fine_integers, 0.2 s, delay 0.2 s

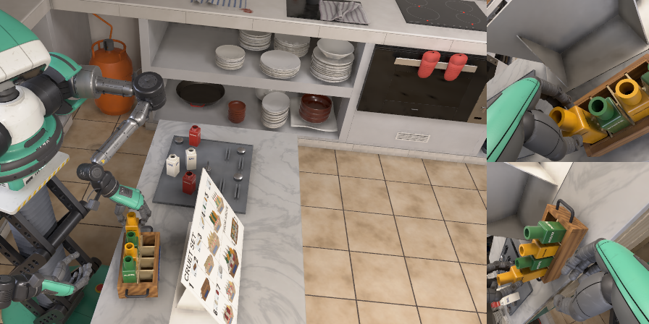R 323 -194 139, -2 100 -7, 68 -4 -74, 30, tips 15 24 125, 21 70 125, 4 69 125, -12 70 122, -28 72 109. L 384 -12 143, -1 0 -100, -91 -41 1, 32, tips 15 -22 124, 24 -69 125, 7 -70 125, -10 -43 56, -22 -42 50. Base. Camera 917 -818 1232, -19 73 -66, 94 32 9
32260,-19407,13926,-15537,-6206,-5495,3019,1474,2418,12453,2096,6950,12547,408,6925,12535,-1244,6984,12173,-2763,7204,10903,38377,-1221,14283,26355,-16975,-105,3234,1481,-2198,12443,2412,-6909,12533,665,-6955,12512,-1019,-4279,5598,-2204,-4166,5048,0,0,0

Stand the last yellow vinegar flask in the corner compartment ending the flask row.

32255,-19412,13918,-15539,-6207,-5495,3026,1509,2375,12450,2094,6954,12545,408,6920,12538,-1245,6979,12176,-2751,7136,10894,38305,-1225,13197,26348,-16986,-115,1740,1702,-4819,11721,2185,-5585,12224,552,-5707,12094,-1066,-4227,5651,-2130,-4083,5115,-3,1,4
